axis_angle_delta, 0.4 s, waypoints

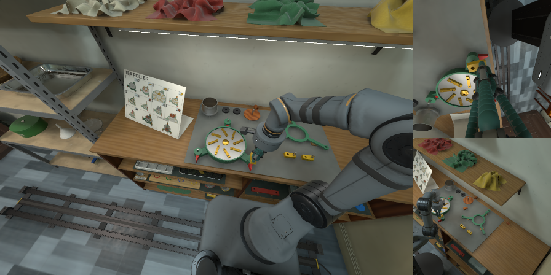R 346 17 107, -1 0 -100, -86 -51 0, 9. Base. Camera 12 182 675, 58 11 -81, 18 -98 0

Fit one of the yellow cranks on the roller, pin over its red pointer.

position: 0.1 0.0 -0.3; rotation: 0.08 -0.13 0.99 0.3; gripper: 0.0
base: 0.0 0.0 0.0
